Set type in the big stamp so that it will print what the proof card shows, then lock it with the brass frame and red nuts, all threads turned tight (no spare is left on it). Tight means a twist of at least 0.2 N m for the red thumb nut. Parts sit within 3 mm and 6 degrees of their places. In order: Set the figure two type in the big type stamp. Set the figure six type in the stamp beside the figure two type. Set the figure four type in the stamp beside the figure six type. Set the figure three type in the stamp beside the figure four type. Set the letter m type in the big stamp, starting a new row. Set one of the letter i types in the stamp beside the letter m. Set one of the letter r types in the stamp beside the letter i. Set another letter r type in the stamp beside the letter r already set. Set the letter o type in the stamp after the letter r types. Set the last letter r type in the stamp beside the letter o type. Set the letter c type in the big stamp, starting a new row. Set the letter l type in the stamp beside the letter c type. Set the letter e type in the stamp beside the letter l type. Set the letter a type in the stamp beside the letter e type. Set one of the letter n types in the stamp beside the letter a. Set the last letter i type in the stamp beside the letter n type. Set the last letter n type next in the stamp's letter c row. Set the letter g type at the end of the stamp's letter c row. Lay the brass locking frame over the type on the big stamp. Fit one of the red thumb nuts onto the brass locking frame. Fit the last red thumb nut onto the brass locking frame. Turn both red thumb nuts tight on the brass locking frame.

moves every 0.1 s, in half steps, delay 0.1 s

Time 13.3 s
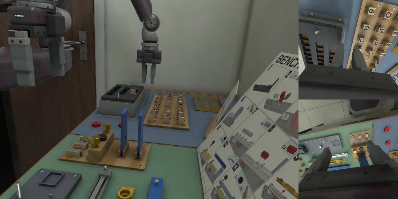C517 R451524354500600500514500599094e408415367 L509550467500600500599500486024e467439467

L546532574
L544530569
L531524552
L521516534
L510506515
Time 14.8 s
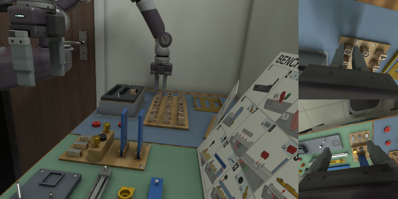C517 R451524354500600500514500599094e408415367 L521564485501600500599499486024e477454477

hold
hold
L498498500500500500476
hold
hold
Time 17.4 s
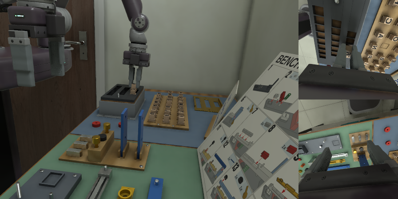C517 R451524354500600500514500599094e408415367 L493550447495600494599504486016e459434456

L500506498
L500506498
L500504500
L500502502
L503502506502500498500
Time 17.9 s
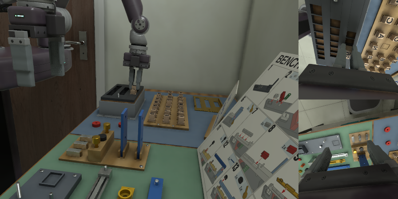C517 R451524354500600500514500599094e408415367 L493551447495600493599504485016e460435456

L501504504505500495500
L498506500507500493500
L498510498509500493500
L496510499507500493500
hold
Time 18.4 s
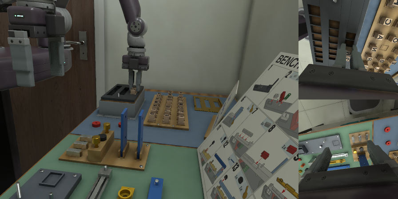C517 R451524354500600500514500599094e408415367 L493553447501600500599499486016e460435454

hold
L498500500500500500500
hold
hold
L498500500500500500510
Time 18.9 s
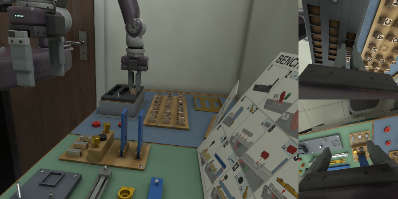C517 R451524354500600500514500599094e408415367 L493553447501600500599499486016e460435454

L498500500500500500508
hold
hold
L500494500
L500480500
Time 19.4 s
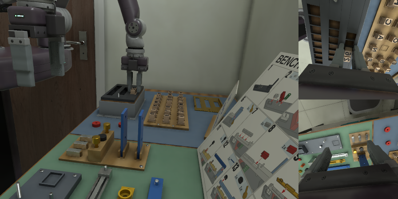C517 R451524354500600500514500599094e408415367 L493553447501600500599499486024e460435453

L505466505
L532470524
L564480544
L583498557
L587512561
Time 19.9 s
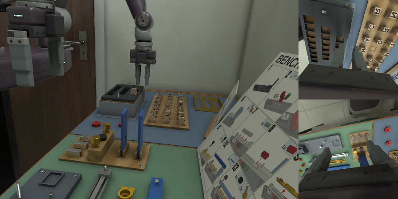C517 R451524354500600500514500599094e408415367 L505548455501600500599499486024e463436459

L587520561
L585524561
L585524561
L585524561
L587524561
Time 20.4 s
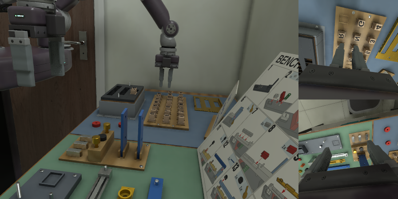C517 R451524354500600500514500599094e408415367 L529554472500600500599500486024e477451468

L583524557
L562518542
L540512529
L518504514
L505500503
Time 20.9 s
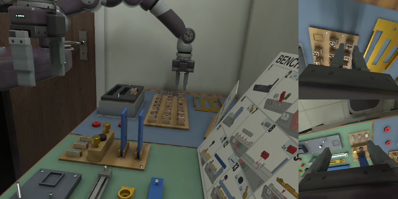C517 R452524354500600500514500599094e407415367 L544558482500600500599500486024e485465474

hold
hold
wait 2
L500498500
L500498498
hold
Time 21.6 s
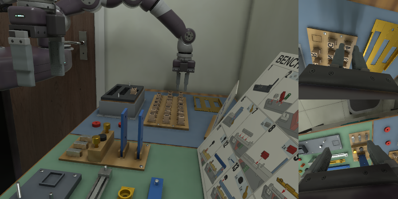C517 R451524354500600500514500599094e408415367 L544558482501600501599499486024e485465474

hold
hold
L498510502
L496522503498500500500
L496526503
L498524500
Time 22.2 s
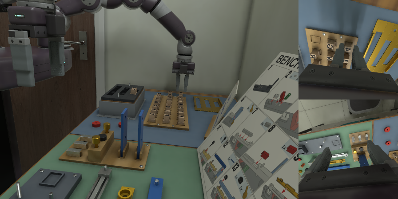C517 R451524354500600500514500599094e408415367 L544562482501600500599499486024e486468474

L498516498
L498506498
hold
L498500500
L500498500500500500476
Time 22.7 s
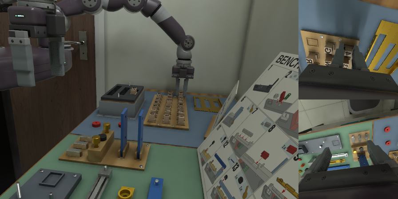C517 R451524354500600500514500599094e408415367 L544565482501600500599499486024e487470474

hold
hold
hold
L498496500
L498480500
L496460499
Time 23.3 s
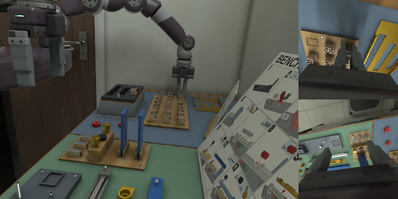C517 R451524354500600500514500599094e408415367 L544565482500600500599500486016e486469474

L483440490
L465428479
L438442462498500502500
L417462451497500505500
L408474446497500506500
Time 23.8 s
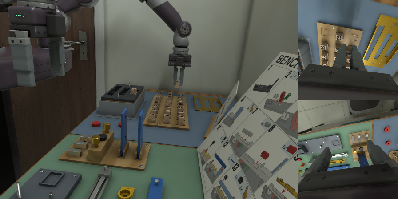C517 R451524354500600500514500599094e408415367 L535550476501600499599499486016e477450470

L408476444497500505500
L405476442495500505500
L406478444495500507500
L404484445
Re500502500 L408492446497500505500e460460475
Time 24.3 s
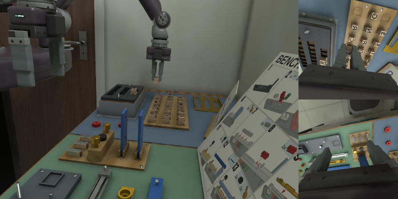C517 R451524354500600500514500599094e408415367 L510544461498600496599502486016e463435463

L421502454497500505500
L439512466497500505500
L463524481
L485530492
L496520499
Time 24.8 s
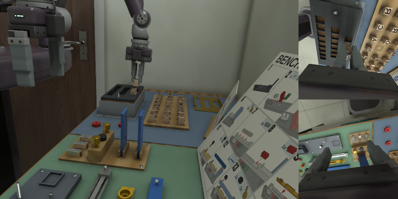C517 R451524354500600500514500599094e408415367 L494548452495600494599504486016e460433459

hold
hold
hold
L496502501
L496506501
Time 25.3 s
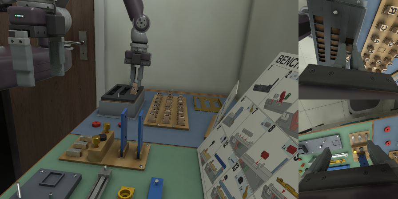C517 R451524354500600500514500599094e408415367 L494550452495600494599504486016e461433459

L496506499
L498506500
L500504502
L505502503
L503506504504500497500
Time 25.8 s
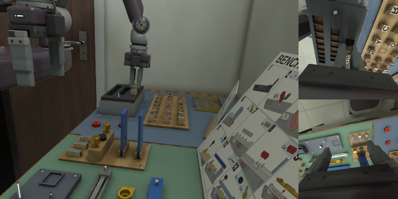C517 R451524354500600500514500599094e408415367 L494551452495600494599504486016e462435459

L498508502507500493500
L496508501509500491500
L496508499507500493500
hold
hold
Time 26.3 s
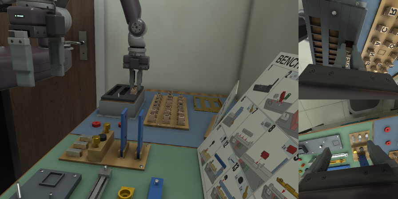C517 R451524354500600500514500599094e408415367 L494554452501600500599499486016e461435456

hold
L498500500502500500510
L498500500502500500508
hold
hold
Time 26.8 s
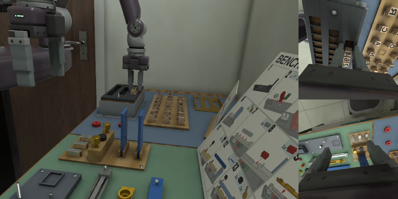C517 R451524354500600500514500599094e408415367 L494554451501600500599499486024e461435456

L498490500
L498476500
L515470506
L543470518
L568482527
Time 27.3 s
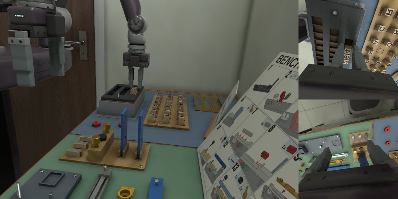C517 R451524354500600500514500599094e408415367 L496549453501600500599499486024e460433458

L581502533
L586516537
L586522537500500498500
L586524537
L585526535500500498500
